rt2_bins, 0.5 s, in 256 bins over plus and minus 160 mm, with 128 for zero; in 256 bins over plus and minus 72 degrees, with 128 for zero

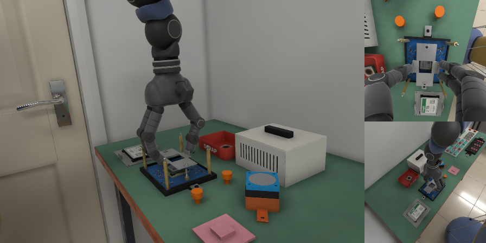R 547 81 63, 0 0 -100, -99 -11 0, 62, tips 0 -42 176, 15 42 178, -15 42 178. Camera 363 -451 277, 35 90 -25, 92 -38 -8

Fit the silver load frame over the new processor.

0 127 128 126 128 128 128 176 128 128 128 128 128 128 128 128 128
